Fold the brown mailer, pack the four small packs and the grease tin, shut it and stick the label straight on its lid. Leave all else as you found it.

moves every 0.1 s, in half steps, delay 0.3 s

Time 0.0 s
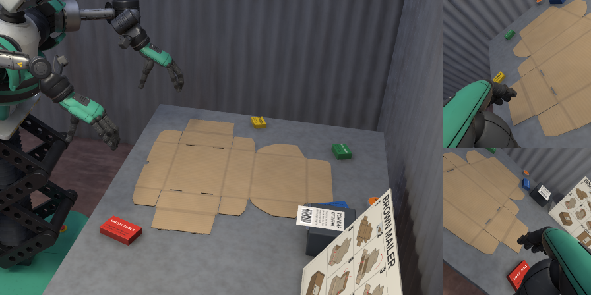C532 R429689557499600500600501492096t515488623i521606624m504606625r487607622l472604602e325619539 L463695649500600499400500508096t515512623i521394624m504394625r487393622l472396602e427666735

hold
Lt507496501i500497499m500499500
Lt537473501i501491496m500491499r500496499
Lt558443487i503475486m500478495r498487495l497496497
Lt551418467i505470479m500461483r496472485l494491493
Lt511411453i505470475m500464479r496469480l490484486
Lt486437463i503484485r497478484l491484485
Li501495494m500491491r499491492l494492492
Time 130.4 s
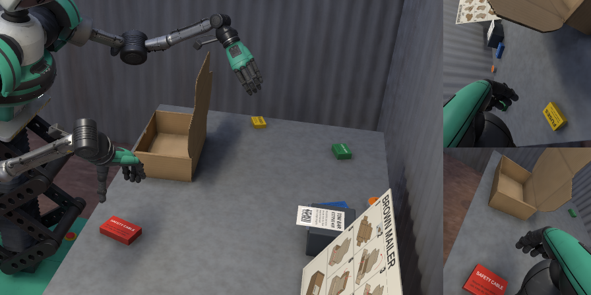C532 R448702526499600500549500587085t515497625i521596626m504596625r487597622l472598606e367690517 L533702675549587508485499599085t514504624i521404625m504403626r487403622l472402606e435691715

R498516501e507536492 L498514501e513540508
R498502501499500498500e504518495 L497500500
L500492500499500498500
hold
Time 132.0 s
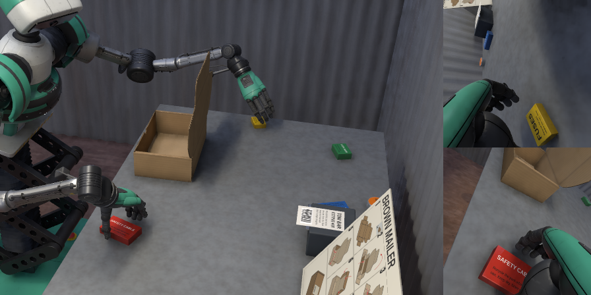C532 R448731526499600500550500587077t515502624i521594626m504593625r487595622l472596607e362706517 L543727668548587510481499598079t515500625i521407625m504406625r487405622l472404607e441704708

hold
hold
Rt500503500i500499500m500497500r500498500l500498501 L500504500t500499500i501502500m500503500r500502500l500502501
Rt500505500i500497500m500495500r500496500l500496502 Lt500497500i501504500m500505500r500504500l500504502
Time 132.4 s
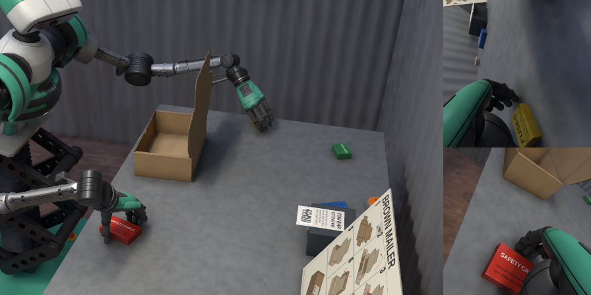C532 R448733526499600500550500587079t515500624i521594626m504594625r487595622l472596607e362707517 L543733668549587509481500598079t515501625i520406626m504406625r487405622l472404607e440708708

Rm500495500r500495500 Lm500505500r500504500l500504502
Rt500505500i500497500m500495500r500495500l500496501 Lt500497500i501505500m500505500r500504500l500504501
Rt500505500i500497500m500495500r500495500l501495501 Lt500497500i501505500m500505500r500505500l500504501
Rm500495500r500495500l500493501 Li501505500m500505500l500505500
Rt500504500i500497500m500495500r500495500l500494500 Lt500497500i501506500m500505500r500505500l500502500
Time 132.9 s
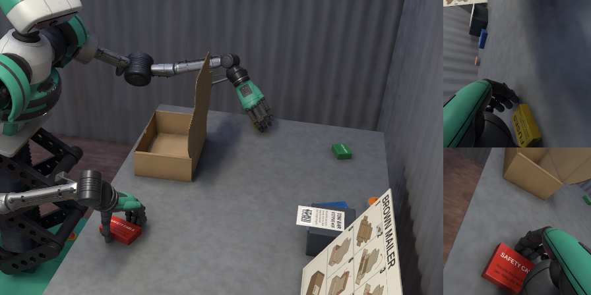C532 R448733526499600500550500587071t515504624i521591626m504589625r488590622l472592608e362707517 L543733667549586509481500598074t515498625i520407625m504411625r487409622l472408608e440708708

Rt500504500i500497500m500495500r500495500l500495500 Lt500497500i501506501m500505500r500505500l499499499
Rt500504500m500495500r500495500l500496500 Li501507501m500505500r500505500l499497498
Rt500504500i501497500m500495500r500495500l500495500 Lt500497500m500505500r500505500l499496498
Rt500504500i501497500m500495500r500495500l500495500 Lt500497500i501504500m500505500r500505500l499496498
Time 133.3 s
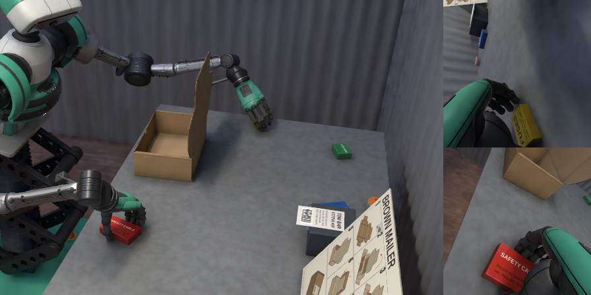C532 R448733526499600500550500587062t515509624i520588626m504583625r488584622l472584609e362707517 L543733667549587509481500598066t515495625i520411625m504417625r487414622l473418611e440708708

Rt500499500i500497500m500501500r500495500l500495500 Lt500497500m500505500r500505500l499492498
Ri500496500m500501500r500498500l500495500 Lt500496500i501504500m500505500r500505500
Ri500496500r500501500l500495500 Lt500501500m500501500r500505500
Ri500496500r500501500l500495500 Li501505500r500506500
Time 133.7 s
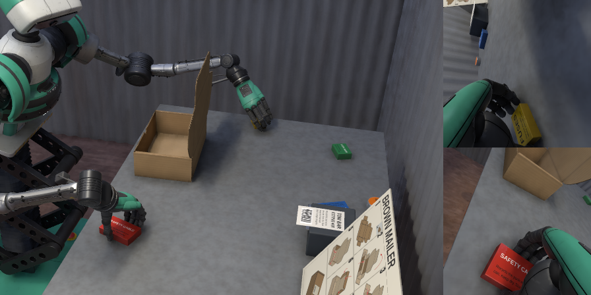C532 R448733526499600500550500587055t515511624i521584626m504579625r488579622l472578609e362707517 L543733667549586509481500598059t515492625i520413626m504423625r487421622l473417611e440708708

Ri500495500l500495500 Lm500499500r500506500
Ri500495500l500495500 Lr500506500
Ri500494500l500495500 Li501505500r500506500
Rt500508500i500498500m500498500r500499500l500506500 Lr500506500
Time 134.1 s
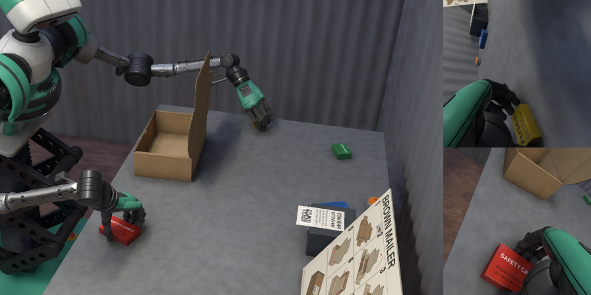C532 R448733526499600500550500587055t515510624i521580626m504580625r487579622l472573609e362707517 L543733667549586509481500598059t515492625i520413625m504424626r487426622l472410609e440708708

Rt500516499i500496499m500496499r500498500 Lr500506500
Rt501522497i500493498m500495499r500497499 Li500505500r500506500
Rt501518498i500490498 Lr500506500
Rt501518497i499488498m500494499l500499500 Lr500506500
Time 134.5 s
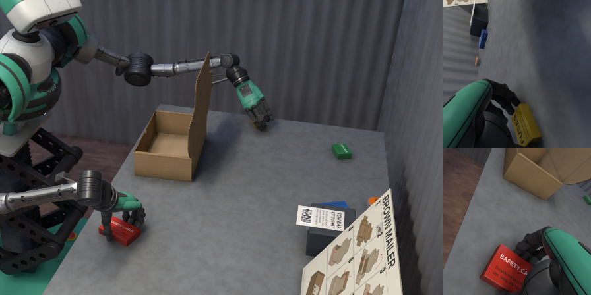C532 R448733526499600500550500587053t515511625i521577626m504579625r487578622l472571609e362707517 L543733667549586509481500598058t515493625i521415625m504423626r487435622l472410609e440708708

Li501505500r500506500
Lr500506500
Li501505500r500506500
Li501505500
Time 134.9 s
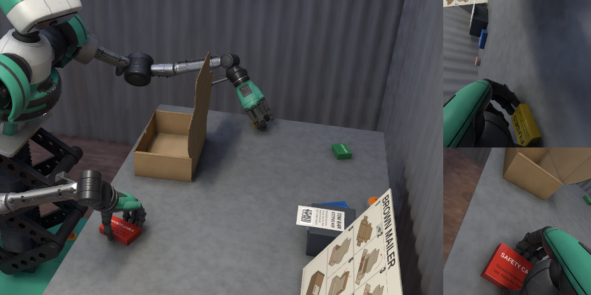C532 R448733526499600500550500587050t515513624i521578625m504579625r487578621l472576609e362707517 L543733667549587509481500598058t515493625i520417625m504423626r487441622l472410609e440708708

hold
Li501505500
hold
Li501505500
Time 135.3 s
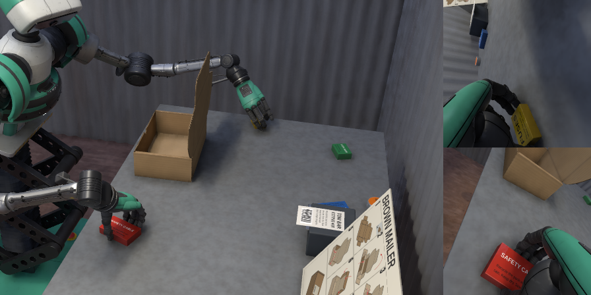C532 R448733526499600500550500587050t516513624i521578625m504578625r487578621l472574609e362707517 L543733667549586509481500598056t515493625i520419625m504423626r487448622l472410609e440708708

hold
Li500505500
hold
Li500505500
Li501505500
Li501505500
Rt499518497l500499500 Li501505500
Li501506500
hold
Lt500499500i501501500m500501500r500495500
Lt500492500i500504499m500503499r500482500
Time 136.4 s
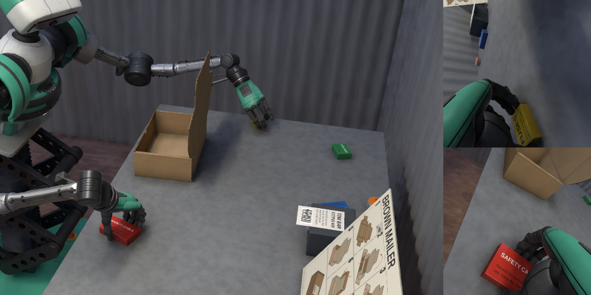C532 R448733526499600500550500587050t516513624i521578625m504578625r487578621l472574609e362707517 L543733667549586509481500598054t515493625i520424626m504423626r487449622l472410609e440708708

Lt500485499i500507499m500505499
Lt501481498i500510498m500505498
Lt501484498i500511498
Lt501482498i500514498m500508499r500501500
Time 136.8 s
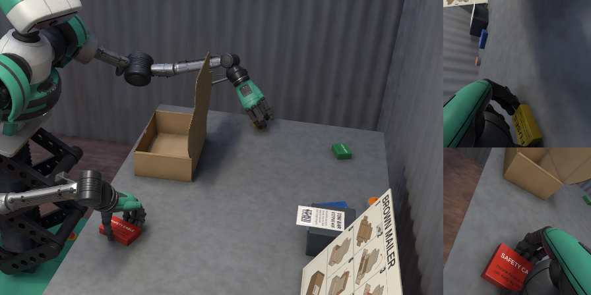C532 R448733526499600500550500587050t515513624i521578625m504578625r487578621l472574609e362707517 L543733667549586509481500598053t515492625i521424626m504424626r487443622l472410609e440708708

hold
Lm500508499
hold
hold
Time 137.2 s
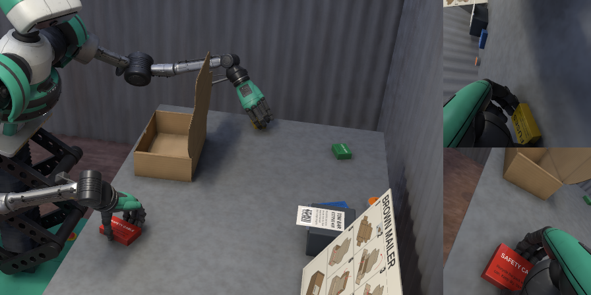C532 R448733526499600500550500587050t515513624i521578625m504578625r487578621l472574609e362707517 L543733667549586509481500598050t516489624i520424626m504424625r487431622l472410609e440708708

hold
hold
R501498502
hold
Rt501519498i500489499r500498500
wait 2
R500470500 L501480504
R503442508502504499500 L498454507501502502500
R512430543502518496500 L477438522501518502500
R521430579502534496500 L451440538501536502500
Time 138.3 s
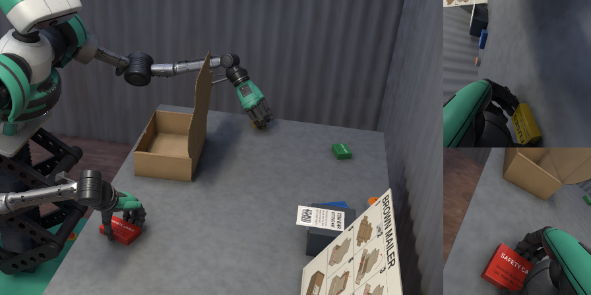C532 R448733526499600500550500587050t515513624i521578626m504578625r487578621l472574609e362707517 L543733667549586509482500598050t516489624i520425626m504425626r487433622l472410609e440708708

R525430598504542495500 L435444547500544500500
R528434606504544492500 L424450546498540501500
R528450613504546492500 L408460533500524503500t500482498
R527462619506546491500 L394470521
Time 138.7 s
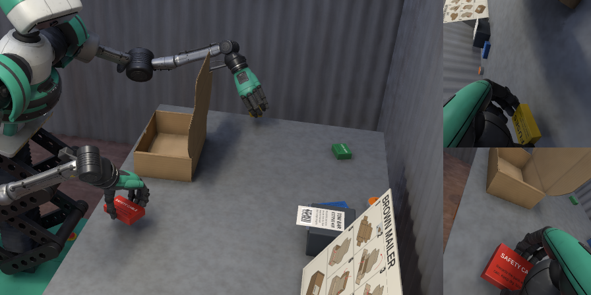C532 R451719535501600501561498579050t515513625i521578626m504578625r487578621l472574609e363706516 L538722672550587503495499600050t516490624i521425626m504425626r487433622l472410609e440705713

R525468623506546491500e556514516 L387474516
R527472624504546492500e581520530 L385474515498502501500
R532482625504540492500e599522544 L384476508
R534492624504532492500e607520561 L386476499
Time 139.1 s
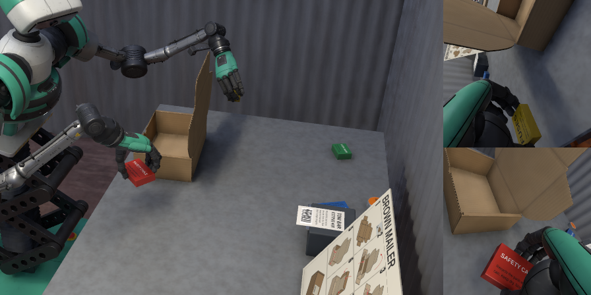C532 R457708559508600502584492554050t515513625i521578626m504578625r487578621l472574609e368705517 L519713679550587494513499599050t515490624i521425626m504425626r487433622l472410609e431708725

R534500624504526495500 L385478492
R535504626502524496500 L391480490
R535508626502522496500 L431488494
R535508626501522494500 L476496498
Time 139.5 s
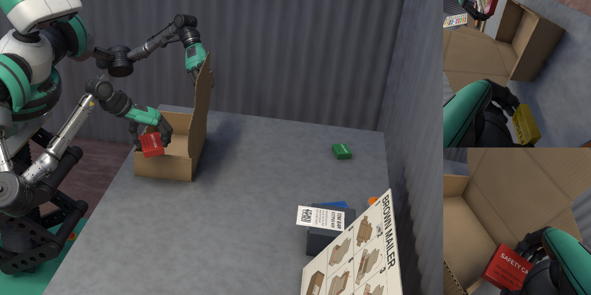C532 R464704586515599502595485527050t515513625i521578626m504578625r487578621l472574609e388710526 L494707681550586493514500599050t515490624i521425626m504425626r487433622l472410609e417713736

R537510624499522496500 L497500500
R535510616500520497500e564480597 L500500500501500502500
R520506572500512497500e537480554
R505500524
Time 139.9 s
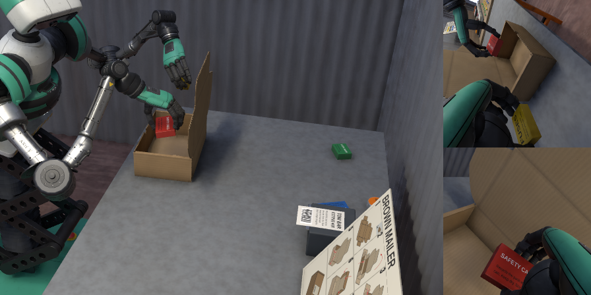C532 R470705610518598502598482511050t515513625i521578626m504578625r487578621l472574609e409711547 L479704679550586493514500599050t515490624i521425626m504425626r487433622l472410609e409715740

hold
hold
hold
hold
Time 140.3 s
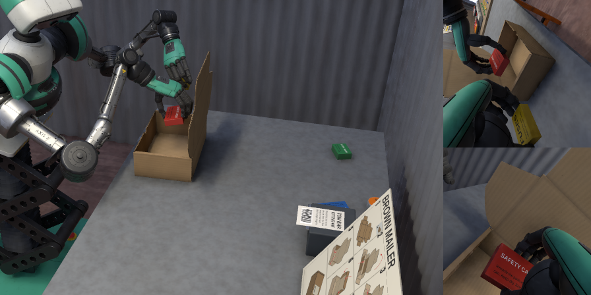C532 R476706629520598500598480500050t515513625i521578626m504578625r487578621l472574609e418708560 L479705680549587494514500599050t515490624i521425626m504425626r487433622l472410609e409715740

hold
R499502498
hold
hold
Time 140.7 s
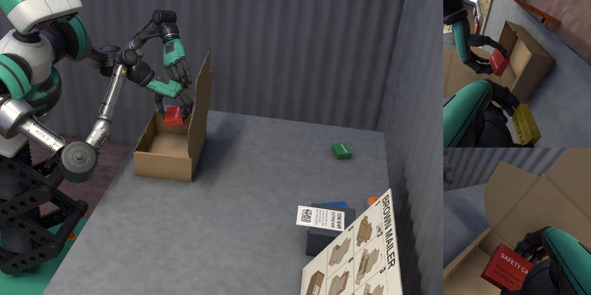C532 R476706629520598500598480500050t515513625i521578626m504578625r487578621l472574609e418708560 L479705680549587493514500599050t515490624i521425626m504425626r487433622l472410609e409715740

hold
R500526503503508510500e503492498
R501556504503516520500e504492499
R501568504501516522500e503492498
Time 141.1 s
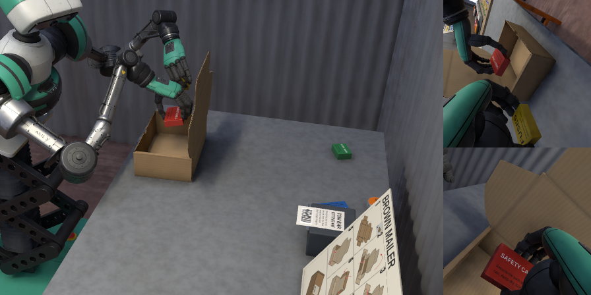C532 R476707629520598500598480500050t515513625i521578626m504578625r487578621l472574609e418708560 L479705679549587493514500599050t515490624i521425626m504425626r487433622l472410609e409715740

R500568503501512519500e500498497
R502564499501512514500
R502562499501510512500
R500548500
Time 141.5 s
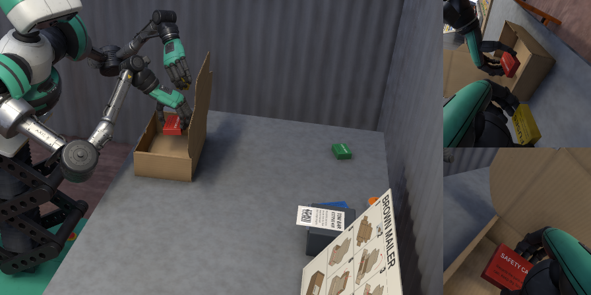C532 R476717630509600500599491491050t515513625i521578626m504578625r487578621l472574609e418707560 L479705679549587493514500599050t515490624i521425626m504425626r487433622l472410609e409715740

R498530501
R498512501500500500500
Rt501514498i500491499m500496499
R500500500t500505500i500497500m500499500r500499500
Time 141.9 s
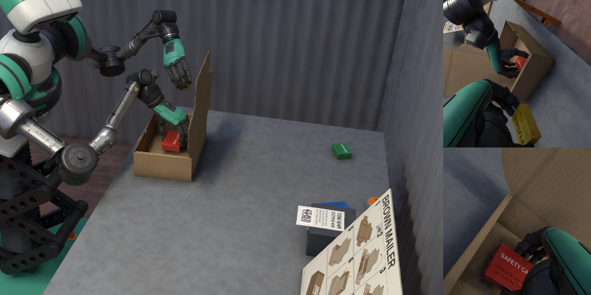C532 R476730629500600500599500485050t515513625i521578626m504578625r487578621l472574609e417710560 L479705679549587493514500599050t515490624i521425626m504425626r487433622l472410609e409715740

Rt500499500i500501500m500501500r500501500l500501500
Rt500499500i500501500r500502500l500502500
Rt500499500i500502500m500502500r500503500l500503500
Rt500498500i500503500m500503500r500503500l500503500
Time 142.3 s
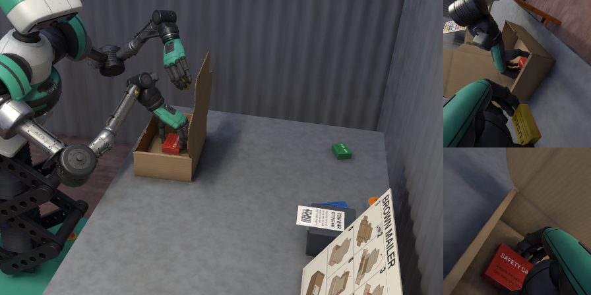C532 R476732630500600500599500485051t515512625i521578626m504578625r487578621l472574609e416711560 L479705679549587493514500599050t515490624i521425626m504425626r487433622l472410609e409715740

Rt500495500i500506500m500506500r500506500l500507500
Rt500494500i500508500m500507500r500508500l501511500
Rt500496500m500506500
Rt500499500l501505500
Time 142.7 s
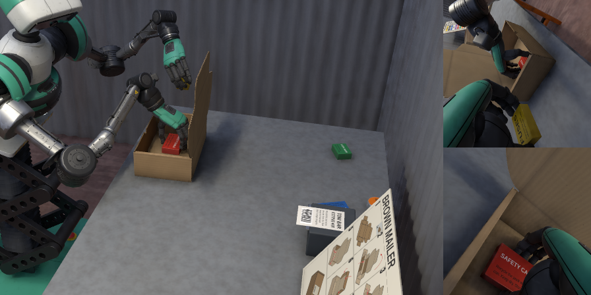C532 R476732630500600500599500485055t515510625i521580626m504580625r487581621l472576609e416711560 L479705679549587493514500599050t515490624i521425626m504425626r487433622l472410609e409715740

hold
Rl500501500
Rl500503499
hold
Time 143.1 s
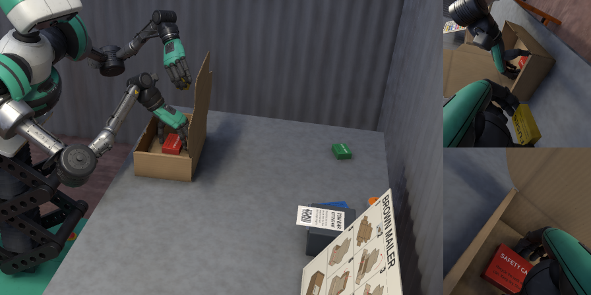C532 R476732630500600500599500485068t515505625i521588626m504588625r487588621l473588609e416711560 L479705679549587493514500599050t515490624i521425626m504425626r487433622l472410609e409715740

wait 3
R500498500 Lm501508497
hold
hold
R497498500
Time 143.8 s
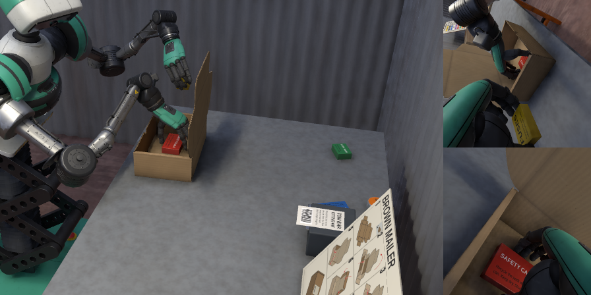C532 R476732630500600500599500485068t515506625i521588626m504588625r487588621l473591608e416711560 L479705679549587493514500599050t515490624i521425626m504425626r487433622l472410609e409715740

hold
R500494500
R500472500
R499442498500500497500e521462495 L499500491
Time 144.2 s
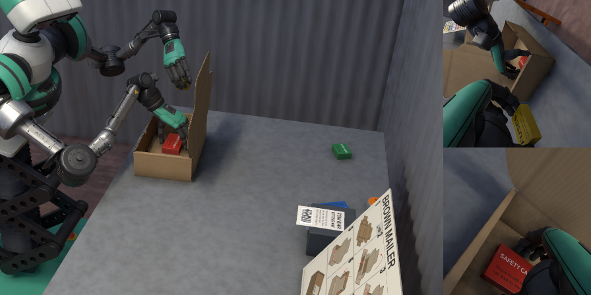C532 R476732630500600500599500485068t515506625i521588626m504588625r487588621l473591608e416711560 L479705679549587493514500599050t515490624i521426626m504426625r487433622l472410609e409715740

R495412494498500484500e526444481 L495498446
R493396483495500469500e518448474 L494494398500502500500e548500465
R483414453494502472500e498468457 L493492376t502481498m500507498e563502447
R474442425497504482500e478484437 L493492372e563504437
